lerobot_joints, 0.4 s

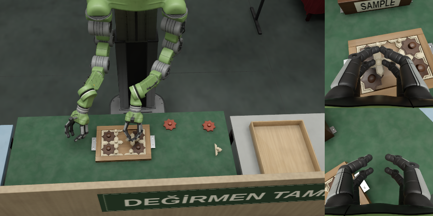R joints 10 -24 83 58 135 98 -98, 586 -356 107, 51 -35 -79, -57 -82 0, 28, tips 18 -22 146, 18 22 146, -18 22 146, -18 -22 146. L joints -31 -6 54 71 139 95 -103, 599 -59 82, 64 -15 -75, -24 -97 -1, 0, tips 18 7 146, 18 -5 146, -18 -15 146, -18 15 146. Torso joints 683. Base. Camera 1506 -63 1674, -56 10 -82, 9 99 5
{"right_j1.pos": 10.4, "right_j2.pos": -24.1, "right_j3.pos": 83.4, "right_j4.pos": 57.7, "right_j5.pos": 135.2, "right_j6.pos": 98.0, "right_j7.pos": -98.1, "right_grip.pos": 22, "right_thumb_x.pos": 18.4, "right_thumb_y.pos": -21.9, "right_thumb_z.pos": 146.3, "right_index_x.pos": 18.4, "right_index_y.pos": 22.2, "right_index_z.pos": 146.1, "right_middle_x.pos": -18.4, "right_middle_y.pos": 22.1, "right_middle_z.pos": 146.5, "right_ring_x.pos": -18.4, "right_ring_y.pos": -22.2, "right_ring_z.pos": 146.3, "left_j1.pos": -31.4, "left_j2.pos": -5.8, "left_j3.pos": 53.9, "left_j4.pos": 70.9, "left_j5.pos": 139.2, "left_j6.pos": 95.0, "left_j7.pos": -103.2, "left_grip.pos": 0, "left_thumb_x.pos": 18.4, "left_thumb_y.pos": 7.4, "left_thumb_z.pos": 146.4, "left_index_x.pos": 18.4, "left_index_y.pos": -5.3, "left_index_z.pos": 146.3, "left_middle_x.pos": -18.4, "left_middle_y.pos": -15.0, "left_middle_z.pos": 146.3, "left_ring_x.pos": -18.4, "left_ring_y.pos": 14.8, "left_ring_z.pos": 146.3, "t1.pos": 682.6, "forward.pos": 0.0, "left.pos": 0.0, "turn_left.pos": 0.0}

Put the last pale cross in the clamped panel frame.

{"right_j1.pos": 10.4, "right_j2.pos": -24.1, "right_j3.pos": 83.4, "right_j4.pos": 57.7, "right_j5.pos": 135.3, "right_j6.pos": 98.0, "right_j7.pos": -98.1, "right_grip.pos": 22, "right_thumb_x.pos": 18.4, "right_thumb_y.pos": -22.1, "right_thumb_z.pos": 146.1, "right_index_x.pos": 18.4, "right_index_y.pos": 22.3, "right_index_z.pos": 146.1, "right_middle_x.pos": -18.4, "right_middle_y.pos": 21.6, "right_middle_z.pos": 146.0, "right_ring_x.pos": -18.4, "right_ring_y.pos": -22.3, "right_ring_z.pos": 146.4, "left_j1.pos": -32.4, "left_j2.pos": -5.4, "left_j3.pos": 53.3, "left_j4.pos": 70.6, "left_j5.pos": 139.6, "left_j6.pos": 94.3, "left_j7.pos": -102.2, "left_grip.pos": 0, "left_thumb_x.pos": 18.4, "left_thumb_y.pos": 4.5, "left_thumb_z.pos": 144.8, "left_index_x.pos": 18.4, "left_index_y.pos": -1.3, "left_index_z.pos": 144.3, "left_middle_x.pos": -18.4, "left_middle_y.pos": -9.2, "left_middle_z.pos": 144.1, "left_ring_x.pos": -18.4, "left_ring_y.pos": 9.1, "left_ring_z.pos": 144.2, "t1.pos": 682.7, "forward.pos": 0.0, "left.pos": 0.0, "turn_left.pos": 0.0}
